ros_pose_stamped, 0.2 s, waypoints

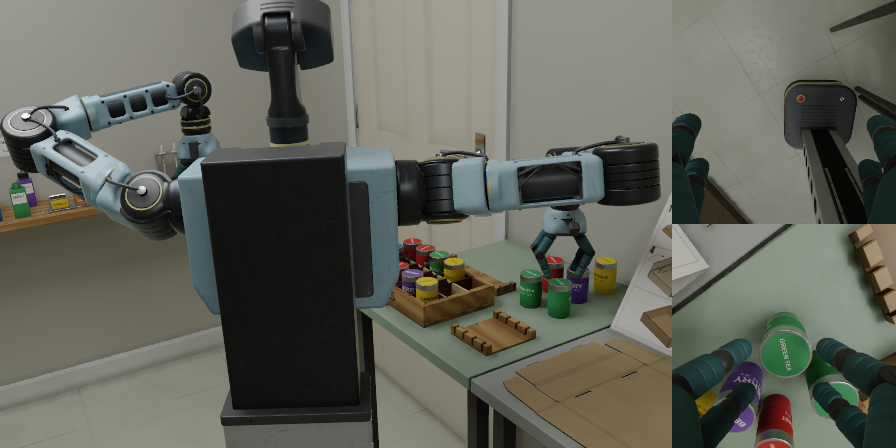R 326 -504 105, -1 1 -100, 4 100 1, 44, tips 19 -30 131, 19 30 131, -19 30 131, -19 -30 131. L 346 222 293, 0 0 -100, 0 -100 0, 112, tips 19 66 131, 19 -66 131, -19 -66 131, -19 66 131. Base. Camera -956 -129 649, 95 6 -31, 4 -100 -7
right_pose: {position: {x: 0.3264, y: -0.5039, z: 0.1047}, orientation: {x: -0.019, y: -1.000, z: -0.003, w: 0.003}}
right_gripper: {position: 0.0442}
right_thumb: {thumb_x: 0.0188, thumb_y: -0.0300, thumb_z: 0.1306}
right_index: {index_x: 0.0186, index_y: 0.0304, index_z: 0.1314}
right_middle: {middle_x: -0.0186, middle_y: 0.0296, middle_z: 0.1306}
right_ring: {ring_x: -0.0186, ring_y: -0.0297, ring_z: 0.1314}
left_pose: {position: {x: 0.3457, y: 0.2216, z: 0.2929}, orientation: {x: -1.000, y: 0.000, z: 0.001, w: 0.000}}
left_gripper: {position: 0.1117}
left_thumb: {thumb_x: 0.0186, thumb_y: 0.0661, thumb_z: 0.1310}
left_index: {index_x: 0.0186, index_y: -0.0661, index_z: 0.1310}
left_middle: {middle_x: -0.0186, middle_y: -0.0661, middle_z: 0.1310}
left_ring: {ring_x: -0.0186, ring_y: 0.0661, ring_z: 0.1310}
base: {forward: 0.0000, left: 0.0000, turn_left: 0.000}

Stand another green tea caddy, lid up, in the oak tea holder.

right_pose: {position: {x: 0.3260, y: -0.5039, z: 0.0850}, orientation: {x: -0.019, y: -1.000, z: -0.003, w: 0.003}}
right_gripper: {position: 0.0439}
right_index: {index_x: 0.0186, index_y: 0.0303, index_z: 0.1314}
right_ring: {ring_x: -0.0186, ring_y: -0.0297, ring_z: 0.1315}
left_pose: {position: {x: 0.3456, y: 0.2215, z: 0.2929}, orientation: {x: -1.000, y: 0.000, z: 0.002, w: 0.000}}
base: {forward: 0.0003, left: 0.0001, turn_left: 0.000}
